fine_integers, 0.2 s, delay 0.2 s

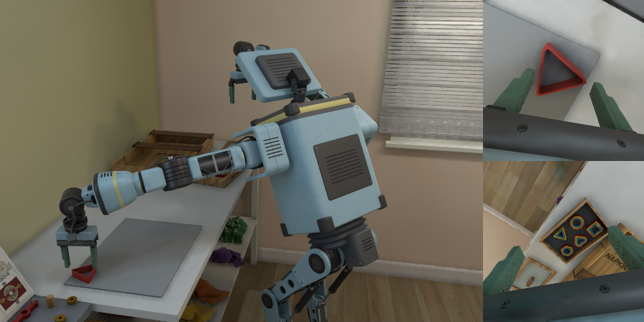R 431 20 411, 0 0 -100, 0 100 0, 110. L 156 874 56, -1 0 -100, 63 77 0, 74. Base. Camera -1098 1235 841, 74 -58 -35, -62 -79 1
43129,2000,41112,-3,31399,7,11000,15627,87431,5587,-10547,-29493,29,7404,0,0,0

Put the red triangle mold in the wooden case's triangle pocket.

43144,2018,41102,-5,31402,6,11000,15581,87439,3753,-10542,-29496,31,7404,2,0,0
